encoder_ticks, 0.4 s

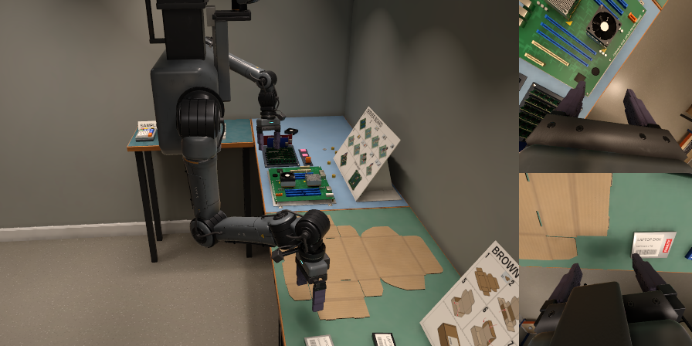R joints -3 -5 39 121 -5 -115 -48, 313 -448 97, 0 0 -100, 24 -97 0, 94. L joints 46 99 -69 125 -60 7 -129, 279 416 153, 0 -28 -96, -90 -42 12, 70. Torso joints 496. Base. Camera 133 -1329 897, 5 89 -45, 100 -6 -1
2015,1989,2489,3423,1989,737,1501,94,2572,3171,1257,3466,1361,2126,585,70,496,0,0,2048

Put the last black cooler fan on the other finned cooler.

2016,1990,2488,3424,1988,735,1501,94,2603,3310,1228,3470,1343,2148,679,70,495,0,0,2048
